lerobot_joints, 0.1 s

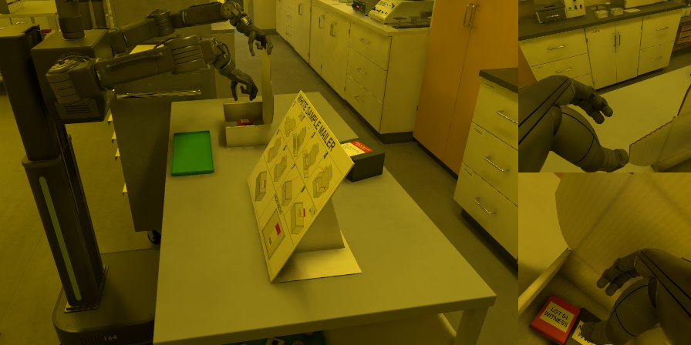R joints 102 5 -104 86 64 -72 93, 563 86 118, 1 6 -100, 100 -5 1, 41, tips 13 12 104, 20 66 105, 5 66 105, -8 34 55, -18 33 50. L joints 100 52 -90 75 110 -52 29, 648 230 237, -4 -58 -82, -100 5 1, 39, tips 13 -13 105, 20 -64 105, 5 -65 105, -8 -34 55, -18 -33 50. Torso joints 694. Base. Camera 404 -1365 621, 12 86 -49, 99 -15 -2
{"right_j1.pos": 101.7, "right_j2.pos": 5.3, "right_j3.pos": -104.4, "right_j4.pos": 86.4, "right_j5.pos": 63.8, "right_j6.pos": -71.8, "right_j7.pos": 92.7, "right_grip.pos": 51, "right_thumb_x.pos": 12.5, "right_thumb_y.pos": 12.4, "right_thumb_z.pos": 104.4, "right_index_x.pos": 19.9, "right_index_y.pos": 66.0, "right_index_z.pos": 105.3, "right_middle_x.pos": 5.0, "right_middle_y.pos": 65.5, "right_middle_z.pos": 105.0, "right_ring_x.pos": -7.8, "right_ring_y.pos": 33.9, "right_ring_z.pos": 55.4, "right_little_x.pos": -17.6, "right_little_y.pos": 33.2, "right_little_z.pos": 49.6, "left_j1.pos": 99.7, "left_j2.pos": 51.7, "left_j3.pos": -89.8, "left_j4.pos": 75.3, "left_j5.pos": 109.6, "left_j6.pos": -52.5, "left_j7.pos": 29.0, "left_grip.pos": 48, "left_thumb_x.pos": 12.6, "left_thumb_y.pos": -12.8, "left_thumb_z.pos": 104.6, "left_index_x.pos": 19.7, "left_index_y.pos": -64.3, "left_index_z.pos": 105.3, "left_middle_x.pos": 5.1, "left_middle_y.pos": -64.6, "left_middle_z.pos": 105.1, "left_ring_x.pos": -7.9, "left_ring_y.pos": -33.6, "left_ring_z.pos": 55.2, "left_little_x.pos": -17.9, "left_little_y.pos": -33.2, "left_little_z.pos": 50.0, "t1.pos": 693.7, "forward.pos": 0.0, "left.pos": 0.0, "turn_left.pos": 0.0}

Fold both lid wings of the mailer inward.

{"right_j1.pos": 105.0, "right_j2.pos": 19.1, "right_j3.pos": -100.6, "right_j4.pos": 99.0, "right_j5.pos": 65.5, "right_j6.pos": -68.6, "right_j7.pos": 94.1, "right_grip.pos": 35, "right_thumb_x.pos": 12.5, "right_thumb_y.pos": 14.4, "right_thumb_z.pos": 104.4, "right_index_x.pos": 19.9, "right_index_y.pos": 64.0, "right_index_z.pos": 105.3, "right_middle_x.pos": 5.0, "right_middle_y.pos": 64.5, "right_middle_z.pos": 105.0, "right_ring_x.pos": -8.8, "right_ring_y.pos": 33.9, "right_ring_z.pos": 55.4, "right_little_x.pos": -17.6, "right_little_y.pos": 33.2, "right_little_z.pos": 50.6, "left_j1.pos": 99.6, "left_j2.pos": 51.5, "left_j3.pos": -90.1, "left_j4.pos": 75.8, "left_j5.pos": 109.1, "left_j6.pos": -51.8, "left_j7.pos": 29.6, "left_grip.pos": 41, "left_thumb_x.pos": 12.6, "left_thumb_y.pos": -13.8, "left_thumb_z.pos": 104.6, "left_index_x.pos": 19.7, "left_index_y.pos": -63.3, "left_index_z.pos": 105.3, "left_middle_x.pos": 5.1, "left_middle_y.pos": -63.6, "left_middle_z.pos": 105.1, "left_ring_x.pos": -8.9, "left_ring_y.pos": -33.6, "left_ring_z.pos": 55.2, "left_little_x.pos": -17.9, "left_little_y.pos": -32.2, "left_little_z.pos": 50.0, "t1.pos": 693.8, "forward.pos": 0.0, "left.pos": -0.1, "turn_left.pos": 0.0}
